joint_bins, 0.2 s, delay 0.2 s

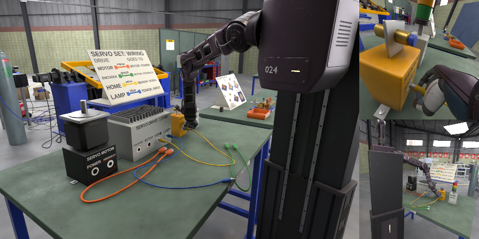R joints -24 77 -80 62 38 -22 -136, -91 -664 44, 17 -42 -89, -96 -29 -4, 3, tips 11 28 90, 15 51 92, 6 37 52, -9 36 47, -18 35 43. Torso joints 868. Base. Camera 641 298 471, -56 -78 -29, -81 58 -1

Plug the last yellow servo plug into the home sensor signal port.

122 128 131 133 110 125 144 0 128 128 128 128 128 128 128 128 128 128 128 128 128 128 128 128 128 128 128
